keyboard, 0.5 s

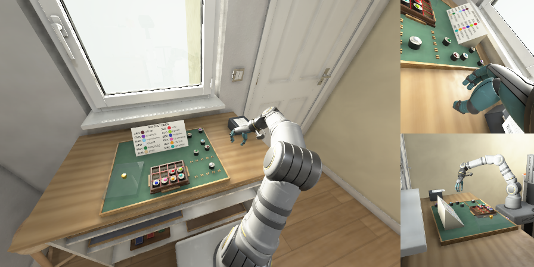R 195 475 520, -4 100 -1, -84 -3 55, 37, tips 13 15 104, 18 64 106, 3 64 105. Base. Camera 569, 0 63 78, 100 0 0

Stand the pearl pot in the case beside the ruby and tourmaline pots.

> a134 f6 w66 k3 e13 j3
